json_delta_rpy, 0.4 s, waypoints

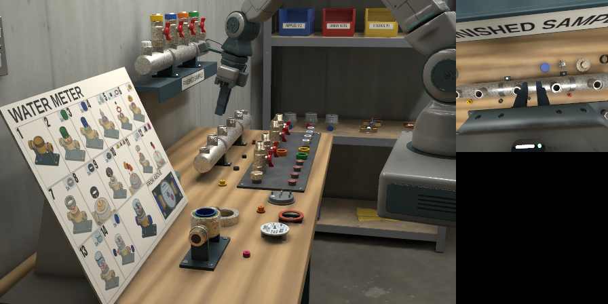R 625 -101 118, 26 4 -96, 16 -99 0, 17. Camera 54 1193 401, 38 -89 -27, -92 -39 -1

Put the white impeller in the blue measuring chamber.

{"arm": {"position": {"x": 50.7, "y": -84.1, "z": -25.1}, "rotation": {"roll": -0.5, "pitch": 1.1, "yaw": -0.2}}}
